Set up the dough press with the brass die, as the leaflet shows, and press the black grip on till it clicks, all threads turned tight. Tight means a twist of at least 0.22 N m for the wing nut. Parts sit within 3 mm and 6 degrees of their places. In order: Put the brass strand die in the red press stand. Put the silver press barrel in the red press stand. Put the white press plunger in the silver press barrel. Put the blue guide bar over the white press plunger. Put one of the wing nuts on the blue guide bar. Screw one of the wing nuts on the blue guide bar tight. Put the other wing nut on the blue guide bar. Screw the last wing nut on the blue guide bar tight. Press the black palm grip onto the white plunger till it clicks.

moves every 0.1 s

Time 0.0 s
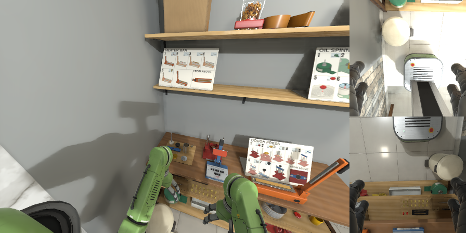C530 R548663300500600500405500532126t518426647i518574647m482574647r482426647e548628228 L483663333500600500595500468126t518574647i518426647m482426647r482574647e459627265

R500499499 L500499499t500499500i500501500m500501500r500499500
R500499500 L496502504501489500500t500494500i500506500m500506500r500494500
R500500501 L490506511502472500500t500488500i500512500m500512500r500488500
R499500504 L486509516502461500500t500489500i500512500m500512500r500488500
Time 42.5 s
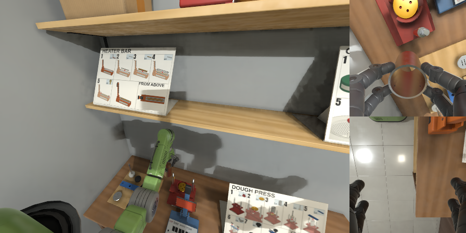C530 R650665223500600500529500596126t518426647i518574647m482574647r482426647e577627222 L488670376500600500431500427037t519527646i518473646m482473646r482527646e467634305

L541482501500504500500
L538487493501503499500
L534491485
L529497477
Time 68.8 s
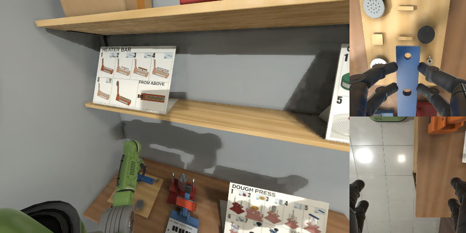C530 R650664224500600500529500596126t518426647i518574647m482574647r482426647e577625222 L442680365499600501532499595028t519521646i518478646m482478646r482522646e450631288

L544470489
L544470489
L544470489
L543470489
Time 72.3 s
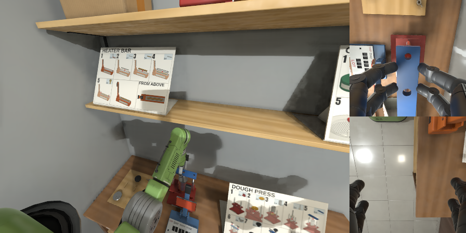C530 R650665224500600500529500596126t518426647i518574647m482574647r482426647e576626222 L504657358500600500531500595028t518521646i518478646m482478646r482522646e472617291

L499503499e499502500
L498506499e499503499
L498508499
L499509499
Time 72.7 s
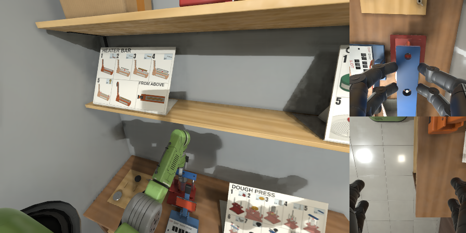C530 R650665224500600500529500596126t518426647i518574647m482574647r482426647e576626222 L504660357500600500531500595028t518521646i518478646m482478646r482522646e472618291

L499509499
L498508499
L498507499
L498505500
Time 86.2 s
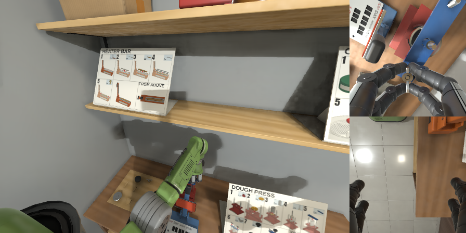C530 R649666224500600500529500596126t518426647i518574647m482574647r482426647e576627222 L524665351500600500492500600000t518506646i518492646m482493646r482507646e479614289

L498500499500554500500e500500500
L498500499500554500500e500503501
L498500499500555499500
L498500499500555499500e500499501
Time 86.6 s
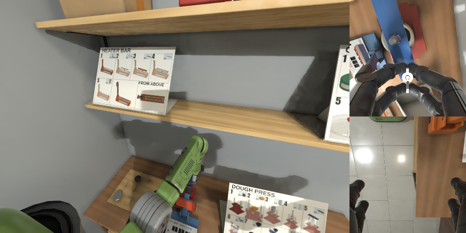C530 R649665224500600500529500596126t518426647i518574647m482574647r482426647e576626222 L524665351500600500567500574000t518506646i518492646m482493646r482507646e479612289

L498500499500554500500e501500501
L499500499501554500500e501500501
L499500499500555500500e501501501
L498500499500555500500
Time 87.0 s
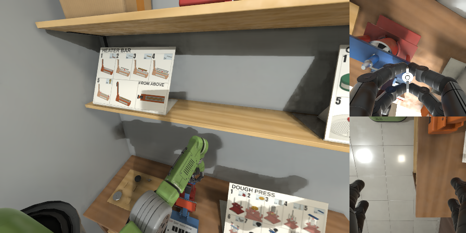C530 R649665224500600500529500596126t518426647i518574647m482574647r482426647e576626222 L525664351500600500600500502000t518506646i518492646m482493646r482507646e479612289

Re501499500 L499500500500554500500e501502501
L499500499500554500500
L499500499500555500500
L499500499500552500500
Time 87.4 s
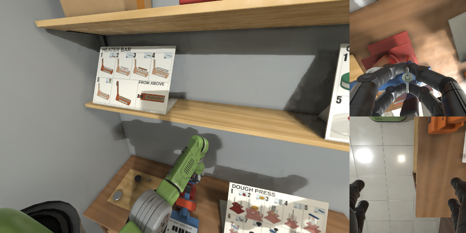C530 R649664224500600500529500596126t518426647i518574647m482574647r482426647e576625222 L525664351500600500569500428000t518506646i518492646m482493646r482507646e479610289

L499500499500540500500
L499500499499528500500
L499500500499520500500e500489501
L499500499500511500500
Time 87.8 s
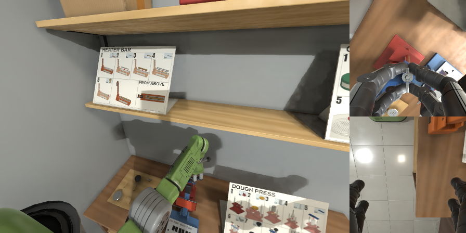C530 R650665224500600500529500596126t518426647i518574647m482574647r482426647e576626222 L525665351500600499529500404000t518506646i518492646m482493646r482507646e479608289

hold
hold
hold
L499499500t500489494i500516492m500517491r500483491
L499497499500499500500t500497499i500505498m500505498r500495498
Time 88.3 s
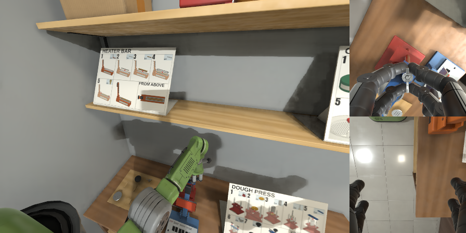C530 R650665224500600500529500596126t518426647i518574647m482574647r482426647e576626222 L525665351500600500526500403000t518506646i518492646m482493646r482507646e479607289

L499490499500495500500t500501500i500499500m500499500r500501500
L499483500500488500500t500501500i500499500m500499500r500501500
L499483500500472500500t500501500i500499500m500499500r500502500
L498491499500457500500t500502499i500497500m500499499r500503500
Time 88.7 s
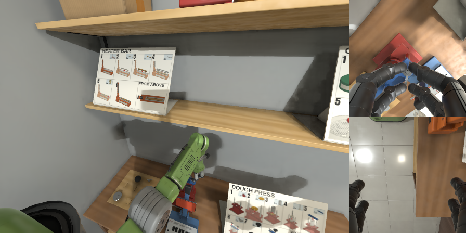C530 R649665224500600500529500596126t518426647i518574647m482574647r482426647e576626222 L525660351500600500553500416002t518508646i518490646m482491647r482509646e479606289

L498497499500449500500t500506500i500495500m500495500r500506500
L498499499500446500500m500495500
L498500499500445500500
L499500499500445500500t500502500
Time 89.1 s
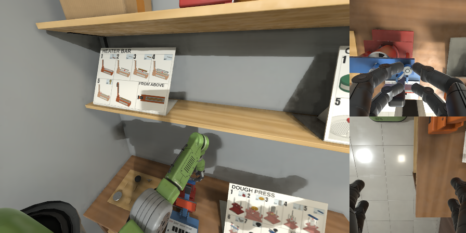C530 R649665224500600500529500596126t518426647i518574647m482574647r482426647e576626222 L525660351500600500595500470011t518514646i518486646m482486646r482514646e480610289

L499499500500445500500
L499499499500445500500
L498499499500445500500
L498500499500445500500
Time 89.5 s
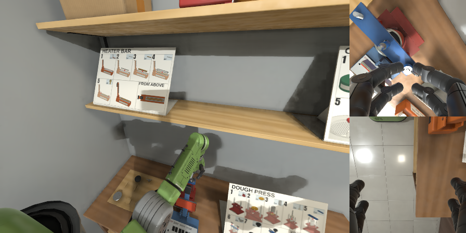C530 R649665224500600500529500596126t518426647i518574647m482574647r482426647e576626222 L525660351500600500586500550013t518515646i518486646m482486647r482514646e480615290

L498500500500445500500
L499500500500445500500
L499499500500445500500e502505503
L499499499500445500500e501500502
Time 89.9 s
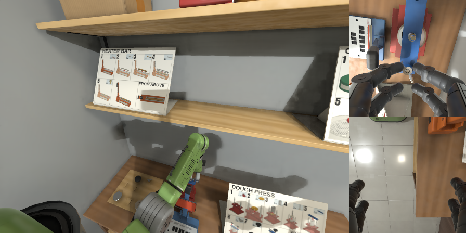C530 R649665224500600500529500596126t518426647i518574647m482574647r482426647e576627222 L525660351500600500511500599013t518515646i518486646m482486647r482514646e481619291

L499499499500445500500e501499501
L498499499500445500500e501500502
L498499499500445500500e501500502
L499499500500445500500e501499502
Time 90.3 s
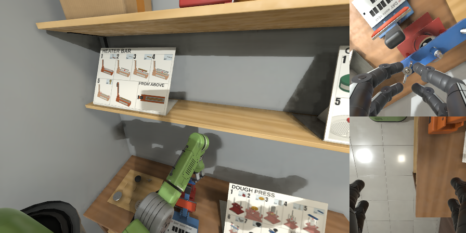C530 R649665224500600500529500596126t518426647i518574647m482574647r482426647e576626222 L524659351500600500434500575013t518515646i518486646m482486647r482514646e481619291

L499500500500445500500e500498501
L499500499500445500500e500499501
L498500499500445500500e500501501
L498499499500445500500e500500502
